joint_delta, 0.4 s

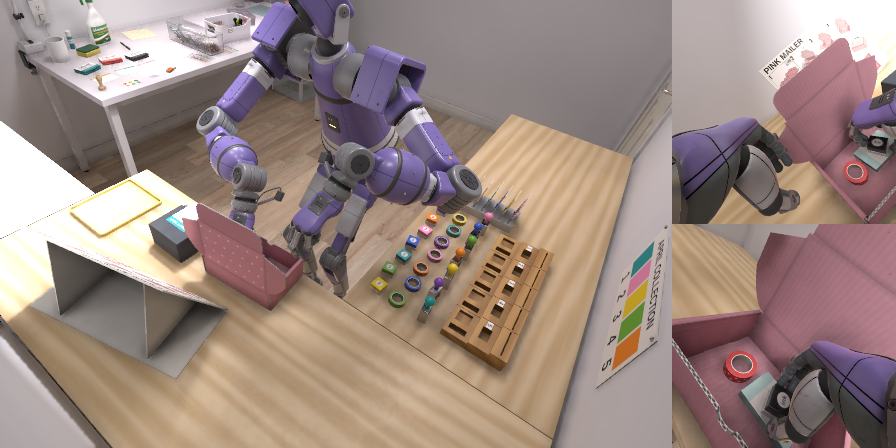R joints 78 11 -74 91 24 -69 48, 517 107 38, 3 2 -100, 88 47 4, 41, tips 15 19 124, 24 75 125, 7 75 125, -10 41 66. L joints 48 63 -13 128 52 -80 36, 475 281 195, 5 -1 -100, -100 7 -5, 31, tips 15 -24 124, 24 -70 125, 7 -70 125, -10 -40 66. Torso joints 422. Base. Camera 932 670 838, -60 -41 -69, -63 77 9

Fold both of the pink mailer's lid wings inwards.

R535517538577537424542491t500505500i500496500m500496500r500500500 L353532625438546613536487t500493499i499504500m500504499r500500499 B500500500
